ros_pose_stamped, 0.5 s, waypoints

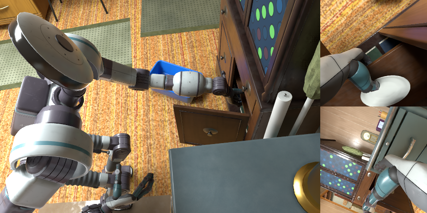R 283 -153 718, 37 90 22, 92 -38 -1, 119, tips 21 -14 152, 30 130 154, 6 130 155. L 913 355 393, 96 -4 -27, 27 -1 96, 44, tips 22 -26 153, 30 -90 155, 6 -92 155. Camera 524 -526 1778, -9 54 -84, 99 -5 -14
right_pose: {position: {x: 0.2835, y: -0.1528, z: 0.7180}, orientation: {x: -0.521, y: -0.347, z: -0.647, w: 0.436}}
right_gripper: {position: 0.1190}
right_thumb: {thumb_x: 0.0213, thumb_y: -0.0136, thumb_z: 0.1519}
right_index: {index_x: 0.0299, index_y: 0.1296, index_z: 0.1536}
right_middle: {middle_x: 0.0058, middle_y: 0.1303, middle_z: 0.1545}
left_pose: {position: {x: 0.9130, y: 0.3555, z: 0.3932}, orientation: {x: 0.576, y: 0.550, z: 0.420, w: 0.437}}
left_gripper: {position: 0.0444}
left_thumb: {thumb_x: 0.0218, thumb_y: -0.0258, thumb_z: 0.1533}
left_index: {index_x: 0.0298, index_y: -0.0897, index_z: 0.1548}
left_middle: {middle_x: 0.0061, middle_y: -0.0917, middle_z: 0.1548}

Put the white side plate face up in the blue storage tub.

right_pose: {position: {x: 0.2834, y: -0.1528, z: 0.7181}, orientation: {x: -0.521, y: -0.346, z: -0.647, w: 0.436}}
right_thumb: {thumb_x: 0.0212, thumb_y: -0.0135, thumb_z: 0.1519}
right_index: {index_x: 0.0300, index_y: 0.1295, index_z: 0.1536}
right_middle: {middle_x: 0.0057, middle_y: 0.1302, middle_z: 0.1545}
left_pose: {position: {x: 0.8161, y: 0.3583, z: 0.3929}, orientation: {x: 0.575, y: 0.549, z: 0.420, w: 0.437}}
left_gripper: {position: 0.0419}
left_thumb: {thumb_x: 0.0215, thumb_y: -0.0287, thumb_z: 0.1526}
left_index: {index_x: 0.0298, index_y: -0.0887, index_z: 0.1548}
left_middle: {middle_x: 0.0060, middle_y: -0.0899, middle_z: 0.1539}
